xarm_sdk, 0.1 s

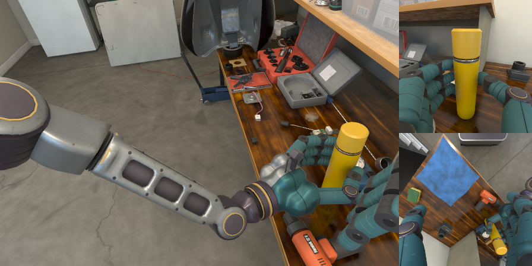R 709 -191 349, 0 0 -100, 0 100 0, 202, tips 0 -119 232, 37 116 235, 0 116 235, -37 116 235. L 995 1 142, 91 -40 -8, -40 -92 0, 54, tips 0 43 232, 37 -39 235, 0 -39 235, -37 -38 235. Camera 443 -58 689, 53 54 -66, 64 -76 -11
right.set_servo_cartesian([709.2, -190.9, 349.1, -180.0, -0.1, -179.9])
right.set_gripper_position(850)
right.move_thumb(0.0, -119.0, 232.1)
right.move_index(36.8, 116.3, 234.7)
right.move_middle(0.0, 116.3, 234.7)
right.move_ring(-36.8, 116.3, 234.7)
left.set_servo_cartesian([995.4, 1.1, 141.6, 179.0, -85.4, -22.7])
left.set_gripper_position(226)
left.move_thumb(0.0, 43.4, 231.7)
left.move_index(36.8, -38.7, 234.7)
left.move_middle(0.0, -38.6, 234.7)
left.move_ring(-36.8, -38.4, 234.7)

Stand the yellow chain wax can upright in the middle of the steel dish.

right.set_servo_cartesian([709.1, -191.1, 349.1, -180.0, -0.1, -179.9])
left.set_servo_cartesian([995.4, 0.9, 143.0, 178.7, -85.4, -22.5])
left.set_gripper_position(158)
left.move_thumb(0.0, 20.1, 225.1)
left.move_index(36.9, -27.6, 231.9)
left.move_middle(0.0, -27.6, 231.9)
left.move_ring(-36.9, -27.4, 231.8)
